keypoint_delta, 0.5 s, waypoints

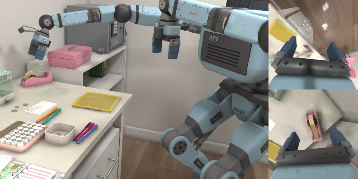R -479 341 1364, -30 93 -23, -60 0 80, 94. L 129 214 1020, 0 100 0, 49 0 -87, 94. Camera 494, 2 34 94, 100 -6 0

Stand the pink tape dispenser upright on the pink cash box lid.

R502562501501500500501500500 L500552500500499500500499500
